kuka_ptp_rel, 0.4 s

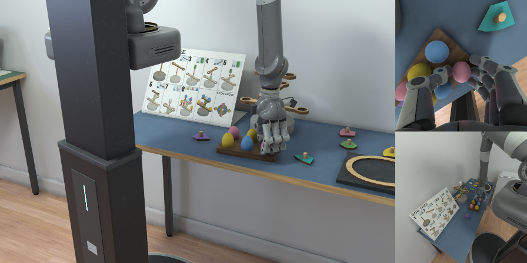R joints 25 62 -8 115 64 8 23, 414 -228 46, 0 -1 -100, -50 -86 0, 39, tips 0 -31 175, 30 27 177, 0 31 178, -30 28 177. Torso joints 936. Base. Camera -738 -926 668, 69 61 -39, 66 -75 -1

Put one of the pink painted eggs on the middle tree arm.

PTP_REL {A1 -4.11, A2 -4.12, A3 -4.22, A4 2.69, A5 -2.59, A6 4.24, A7 1.77}
GRIP(24.2)
SET_thumb({thumb_x 0.0, thumb_y 1.0, thumb_z -0.1})
SET_index({index_x 0.0, index_y -1.4, index_z 0.0})
SET_middle({middle_x 0.0, middle_y -2.4, middle_z 0.4})
SET_ring({ring_x 0.0, ring_y -1.2, ring_z 0.1})
